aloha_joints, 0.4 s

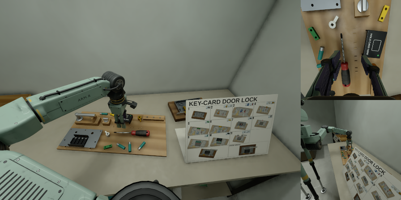R joints -73 107 90 117 -106 -82 -119, 646 95 853, 0 0 -100, 97 -25 0, 51. Torso joints 612. Base. Camera 239 -9 1349, 74 -8 -66, -10 -99 0
[-1.270, 1.871, 1.568, 2.046, -1.842, -1.432, -2.081, 0.42, 0.612, 0.000, 0.000, 0.000]

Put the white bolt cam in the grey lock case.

[-1.413, 1.909, 1.601, 2.036, -1.866, -1.392, -2.511, 0.42, 0.612, 0.000, 0.000, 0.000]
